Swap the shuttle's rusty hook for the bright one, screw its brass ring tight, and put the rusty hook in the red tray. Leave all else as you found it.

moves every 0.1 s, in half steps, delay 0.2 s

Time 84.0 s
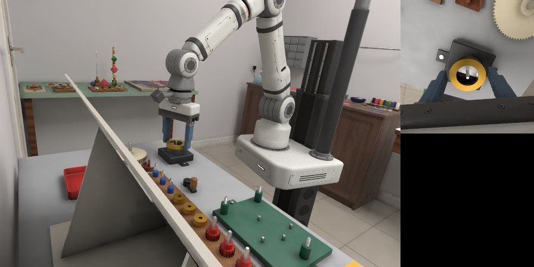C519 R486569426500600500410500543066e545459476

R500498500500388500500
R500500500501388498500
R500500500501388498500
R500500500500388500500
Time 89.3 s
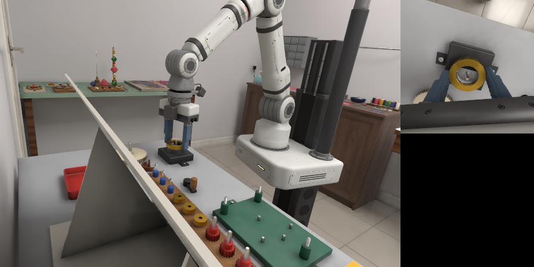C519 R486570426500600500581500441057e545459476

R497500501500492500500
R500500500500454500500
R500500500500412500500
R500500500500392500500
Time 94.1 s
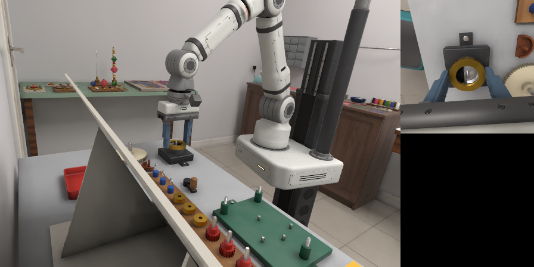C519 R486570426500600500410500457057e545459476

R502500501502606501500
R502500501502606501500
R502500501500606500500
R502500501500606500500
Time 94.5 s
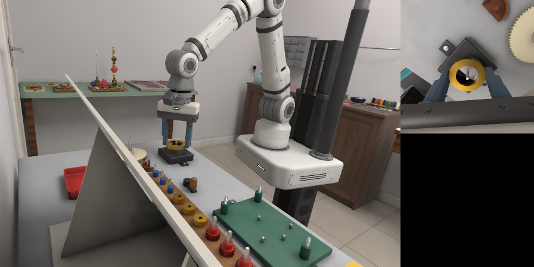C519 R485570426500600500406500534057e544459476

R502500501500606500500
R502500501500606500500
R502500501500606500500
R502500501500606500500
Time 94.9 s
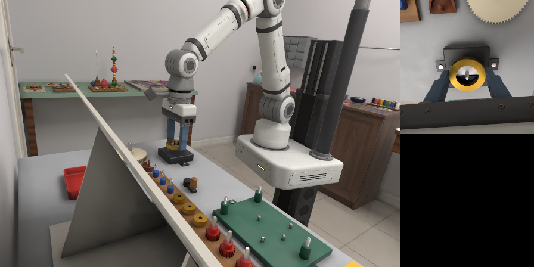C519 R485570426500600500457500590057e545459476

R502500501500604500500
R502500501500596500500
R502500501500586500500
R502500501500570500500
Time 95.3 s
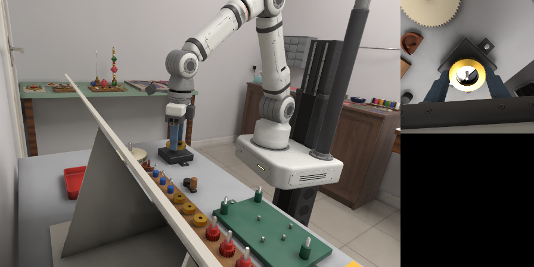C519 R485570426500600500532500595057e545459476

R502500501500558500500
R503500499500550500500
R503500499500542500500
R502500501500536500500
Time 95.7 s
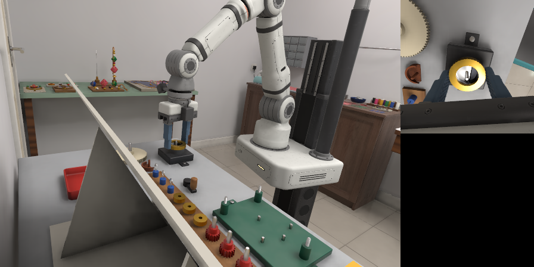C519 R485570426500600500573500568057e545459476

R499500502500530500500
hold
R501498503501506498500
hold
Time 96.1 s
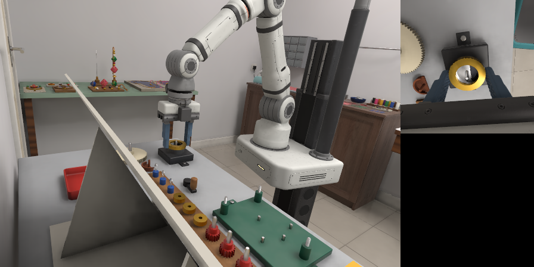C519 R486570426500600500587500550058e545459476

hold
R502498501500504500513
hold
hold
hold
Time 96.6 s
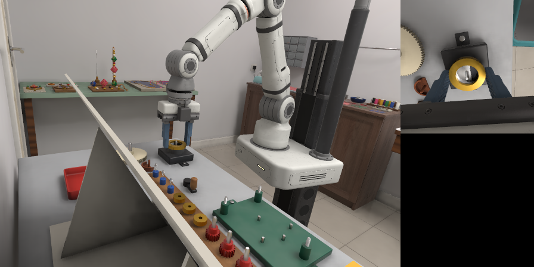C519 R486570426500600500588500548064e545459476

R500498500
R500482500
R498464499500496500500
R492462491499478504500
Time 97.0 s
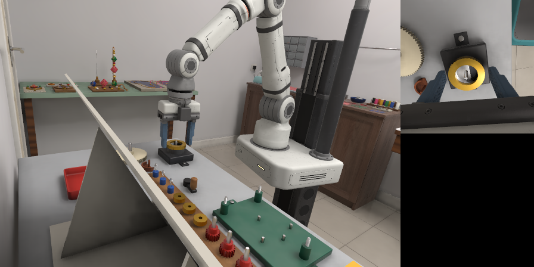C519 R486569426500600500588500548070e545459477

R487470483497458510500
R483484475494440513500
R479494474493430515460
R476500471494426517460
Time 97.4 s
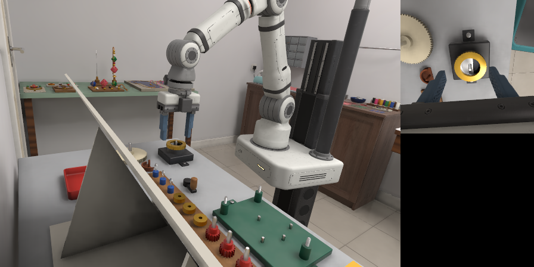C519 R484562424496600497576505565070e548458478

R476500469496426520460
R478500470497426522500
R478500470499426523465
R478498470503426524500
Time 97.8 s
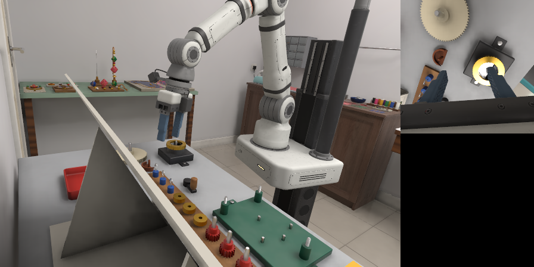C519 R479562418486598489529515594056e548458477

R478498470504426527500
R478498470503426528500
R478498472505430529500
R481502475506438527500
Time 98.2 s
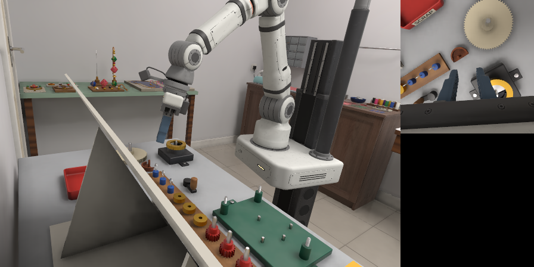C519 R475562412477596482480514597026e547458476

R486508479505448523500
R492520487504468514500
R496530494
R500522500
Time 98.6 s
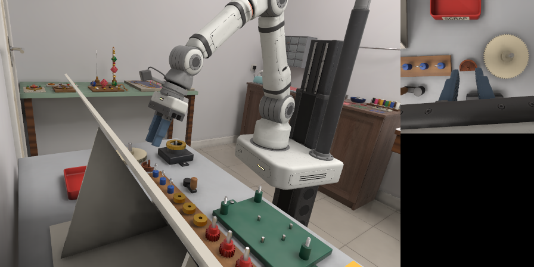C519 R470563406469591472434501575026e546459474

hold
hold
R500500500
R498504499500500500494
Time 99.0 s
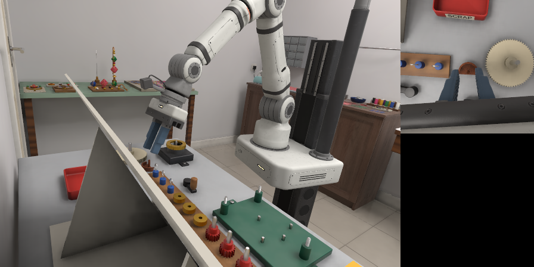C519 R470566406469591472433500574026e545460473

R497518497
R495534496
R495540496
R498532499
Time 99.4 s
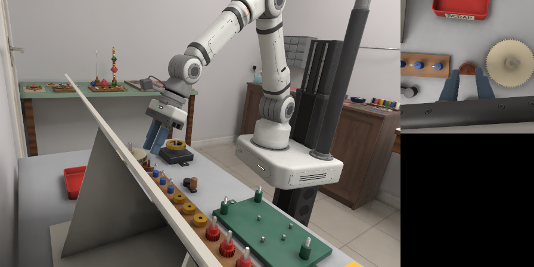C519 R470569405469591472433500574020e543462472

R500518500
hold
hold
hold
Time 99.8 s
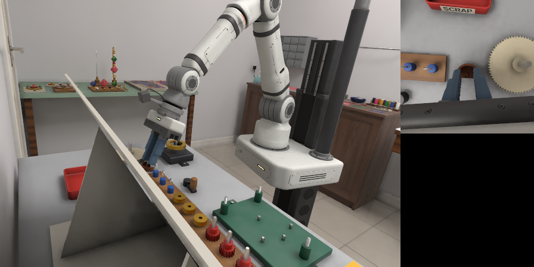C519 R469575405469591472433500574020e541463470

R500500500500500500480
hold
hold
hold
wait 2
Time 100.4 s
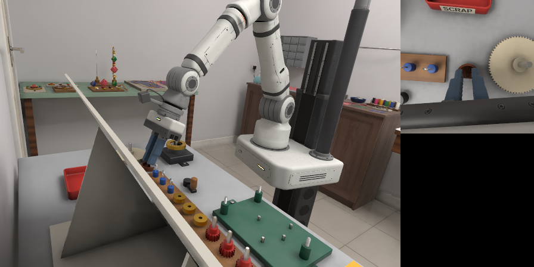C519 R469575405469591472433500574006e541463470

R500488500
R500466500
R497438497
R492412493
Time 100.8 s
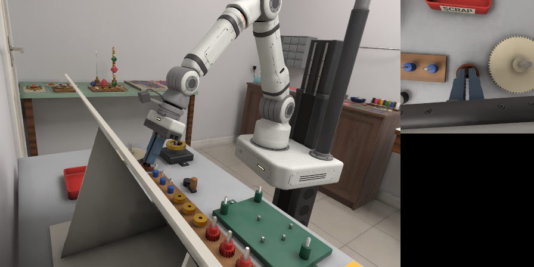C519 R469573405469591472433500574005e542462471

R471420474
R437454442
R413490417497500501500
R407502411
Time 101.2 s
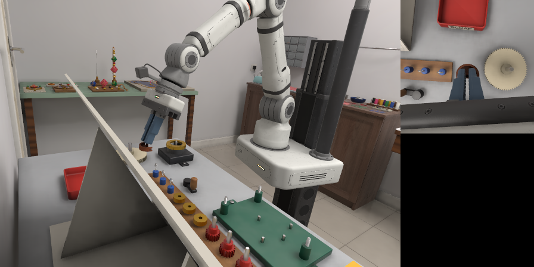C519 R465557401469591472433500574005e542462471

R414510420497500503500
R424530429
R445544449
R473544474
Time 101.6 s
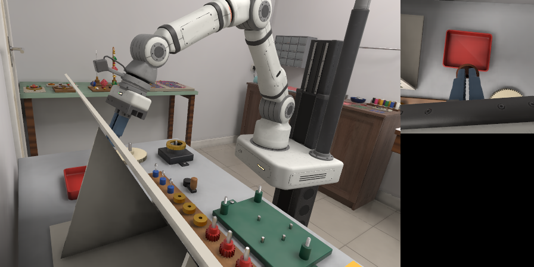C519 R446559383469590471433500574005e527477458

R492532493
hold
R500504500499500502500
hold
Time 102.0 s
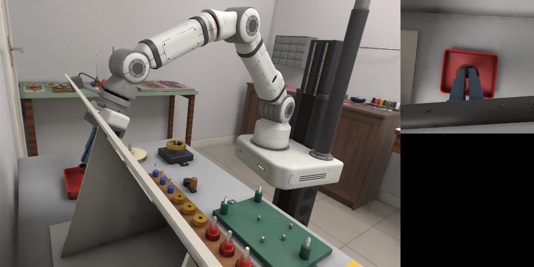C519 R440567378468590471433500574005e524482454

hold
R502512501
R502524501
R500528500
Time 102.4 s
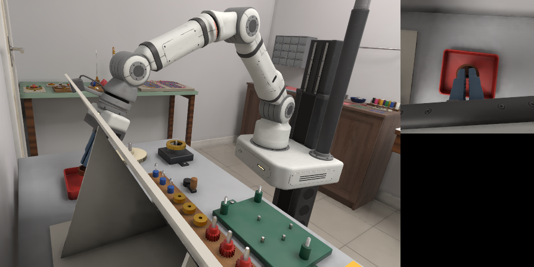C519 R440567378467590470433500574005e524482454

R500524500
R499518502
R500514500500500500521
R500508500
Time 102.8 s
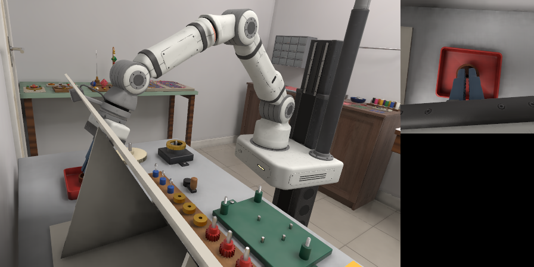C519 R440573378467590471433500574005e523484453

hold
hold
hold
hold
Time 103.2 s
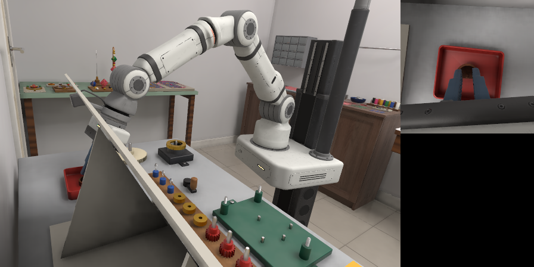C519 R440574378467590471433500574025e522484453

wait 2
R500482500
R501460503
R503434505
R508420513500500500540
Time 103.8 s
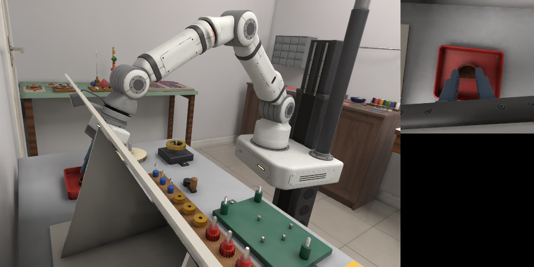C519 R440573378468590471433500574026e523484453

R519418538500500500540
R530426562500500500540
R534438570500500500540
R534450564501500498540
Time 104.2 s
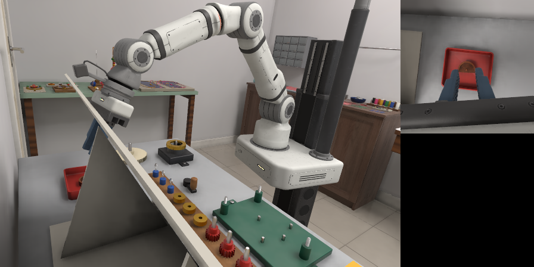C519 R443556384467590470433500574034e530473462

R524466548501500498540
R515478532500500500534
R508490513
hold
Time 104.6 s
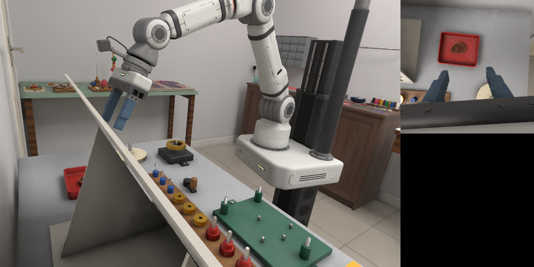C519 R449546396468590470433500574070e537465470

hold
hold
hold
hold
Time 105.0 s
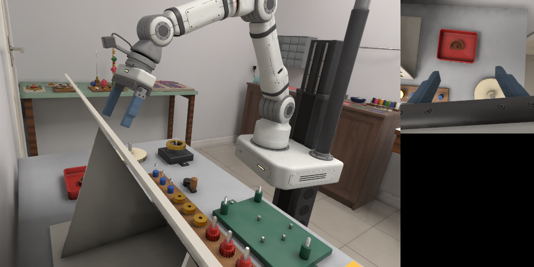C519 R450545397467590470433500574090e537464471

hold
hold
hold
hold
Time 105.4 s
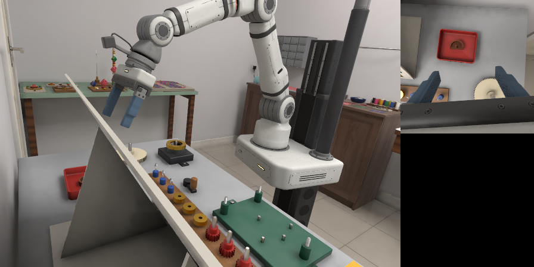C519 R450545397467590470433500574090e537464470

hold
hold
hold
hold
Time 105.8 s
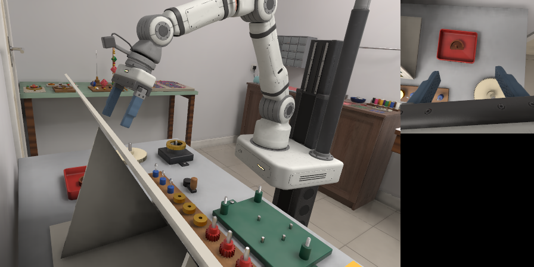C519 R450545397467590470433500574090e537464470

done
